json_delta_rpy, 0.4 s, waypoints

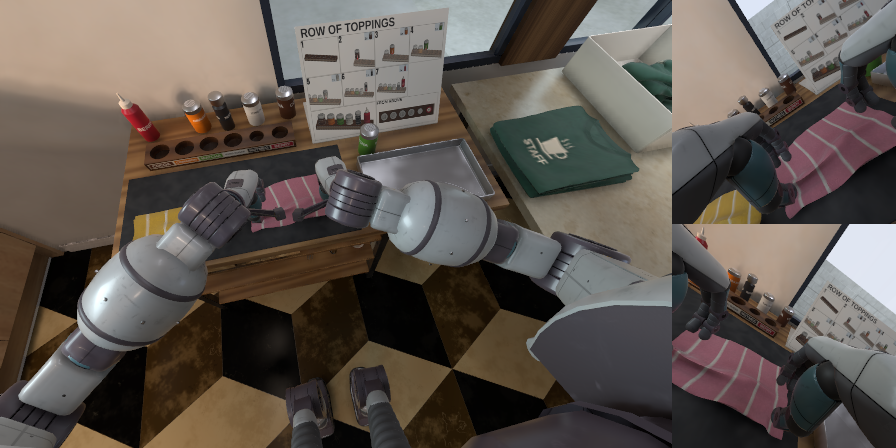R 553 -79 821, 13 -1 -99, 99 -3 13, 36, tips 21 30 153, 34 86 155, 9 86 155. L 557 109 819, 9 0 -100, -100 3 -9, 36, tips 22 -30 153, 34 -86 155, 9 -86 154. Base. Camera 177 -14 1421, 43 -9 -90, -21 -98 0

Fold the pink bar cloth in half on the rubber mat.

{"right": {"position": {"x": 4.1, "y": -2.5, "z": 6.3}, "rotation": {"roll": 0.3, "pitch": 3.5, "yaw": 0.0}, "thumb": {"thumb_x": 0.0, "thumb_y": 0.1, "thumb_z": 0.0}, "index": {"index_x": 0.0, "index_y": 0.1, "index_z": 0.0}, "middle": {"middle_x": -0.5, "middle_y": -0.1, "middle_z": 0.5}}, "left": {"position": {"x": 3.0, "y": -0.9, "z": 6.3}, "rotation": {"roll": 0.2, "pitch": 4.7, "yaw": 0.0}, "thumb": {"thumb_x": -0.7, "thumb_y": 0.1, "thumb_z": 0.0}, "index": {"index_x": 0.0, "index_y": -0.2, "index_z": 0.0}}, "base": {"forward": 0.4, "left": 0.3, "turn_left": 0.0}}
